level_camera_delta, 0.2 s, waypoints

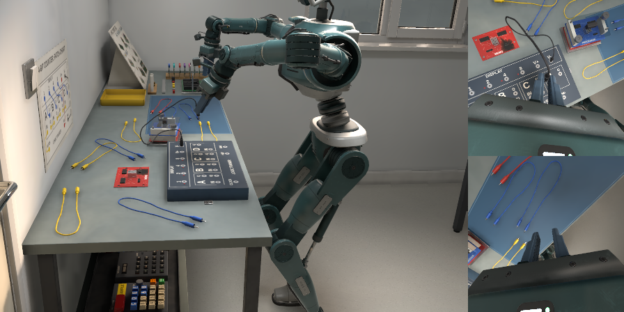R -100 442 2130, -14 99 7, 46 0 89, 26. L -94 437 1534, -46 85 24, 47 0 88, 10. Base. Camera 628, 1 36 93, 100 -4 0

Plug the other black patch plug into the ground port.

R500500500 L512495499505517507491
